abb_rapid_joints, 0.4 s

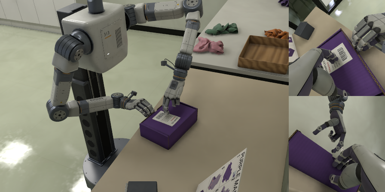R joints -20 16 -56 105 70 67 -78, 347 -43 49, 86 -11 -50, 50 -6 87, 19, tips 15 30 125, 21 63 125, 5 64 125, -13 64 121, -27 66 110. L joints 98 24 -121 104 106 -34 -28, 445 2 115, 2 14 -99, 8 99 14, 85, tips 15 3 125, 23 -97 125, 7 -97 126, -10 -40 66, -22 -39 60. Torso joints 720. Base. Camera 984 -989 964, -47 67 -57, 84 54 -7
T_ROB_R: MoveAbsJ [-20.0,15.7,-56.5,105.1,70.2,67.4,-77.5], vmax, fine, tool0;
T_ROB_R: g_MoveTo 19.0;
T_ROB_R: Set_thumb [14.8,29.8,124.8];
T_ROB_R: Set_index [20.7,63.3,125.2];
T_ROB_R: Set_middle [4.6,64.3,124.9];
T_ROB_R: Set_ring [-12.8,64.4,121.2];
T_ROB_R: Set_little [-27.1,66.3,109.5];
T_ROB_L: MoveAbsJ [98.5,23.8,-121.5,103.8,106.2,-33.9,-27.9], vmax, fine, tool0;
T_ROB_L: g_MoveTo 84.6;
T_ROB_L: Set_thumb [15.3,2.9,124.6];
T_ROB_L: Set_index [23.5,-96.6,125.1];
T_ROB_L: Set_middle [7.3,-96.9,126.0];
T_ROB_L: Set_ring [-10.1,-40.5,66.0];
T_ROB_L: Set_little [-21.5,-39.4,59.5];
Set_torso [720.0];
Set_base [0.0,0.0,0.0];

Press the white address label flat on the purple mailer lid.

T_ROB_R: MoveAbsJ [-19.9,15.6,-56.5,104.5,70.2,67.5,-77.1], vmax, fine, tool0;
T_ROB_R: g_MoveTo 20.2;
T_ROB_R: Set_thumb [14.6,29.9,125.0];
T_ROB_R: Set_index [21.7,66.3,126.2];
T_ROB_R: Set_middle [3.7,63.4,125.0];
T_ROB_R: Set_ring [-12.8,64.5,121.2];
T_ROB_L: MoveAbsJ [92.8,23.2,-117.5,93.0,111.4,-38.8,-39.1], vmax, fine, tool0;
T_ROB_L: g_MoveTo 85.2;
T_ROB_L: Set_thumb [15.3,3.0,124.6];
T_ROB_L: Set_index [23.4,-96.4,125.1];
T_ROB_L: Set_middle [7.0,-97.2,126.0];
T_ROB_L: Set_ring [-10.2,-40.5,66.1];
T_ROB_L: Set_little [-21.3,-39.5,59.5];
Set_torso [722.7];
Set_base [0.0,0.2,0.0];
